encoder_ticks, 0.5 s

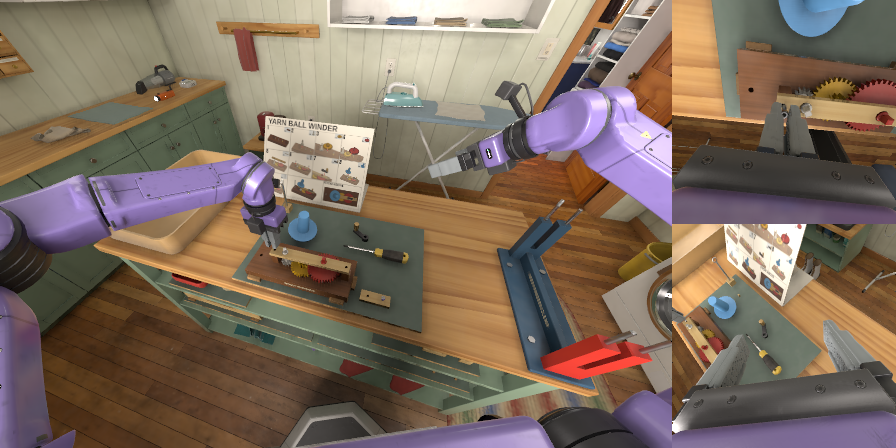R joints 152 77 51 108 91 69 -20, 551 -312 326, 63 38 -67, 51 -86 0, 94. L joints 117 29 61 90 88 91 -1, 536 120 123, 0 0 -100, -44 -90 0, 9. Torso joints 735. Base. Head -6 46. Camera 130 -9 593, 69 -7 -72, -11 -99 0
3777,2920,2628,3277,3082,2839,1815,94,3383,2373,2741,3072,3045,3080,2039,9,735,0,0,2048,1978,2570

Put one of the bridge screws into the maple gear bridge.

3777,2920,2628,3277,3082,2838,1815,94,3374,2375,2736,3082,3034,3063,2057,0,735,0,0,2048,1978,2570
